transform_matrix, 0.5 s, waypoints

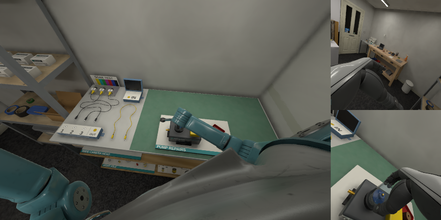R 409 -285 966, 0 -1 -100, 74 -68 0, 62, tips 15 8 125, 21 85 125, 4 85 125. L 408 409 1358, 79 37 -48, 43 -90 0, 96, tips 15 12 123, 21 -106 124, 4 -106 125. Base. Head -26 51. Camera 87 -34 1572, 57 -28 -78, -44 -90 0
right matrix: 0.675 0.737 -0.002 0.409 0.737 -0.675 -0.006 -0.285 -0.006 0.003 -1.000 0.966; gripper: 0.062; thumb: 0.015 0.008 0.125; index: 0.021 0.085 0.125; middle: 0.004 0.085 0.125
left matrix: 0.436 0.430 0.791 0.408 0.211 -0.903 0.375 0.409 0.875 0.004 -0.484 1.358; gripper: 0.096; thumb: 0.015 0.012 0.123; index: 0.021 -0.106 0.124; middle: 0.004 -0.106 0.125
base: 0.000 0.000 0.000
head: -0.455 0.887

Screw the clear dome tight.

right matrix: -0.353 0.936 -0.005 0.406 0.936 0.353 -0.001 -0.283 0.001 -0.005 -1.000 0.966; gripper: 0.061; index: 0.021 0.086 0.125; middle: 0.004 0.086 0.125
left matrix: 0.436 0.430 0.790 0.408 0.211 -0.903 0.375 0.408 0.875 0.003 -0.485 1.357
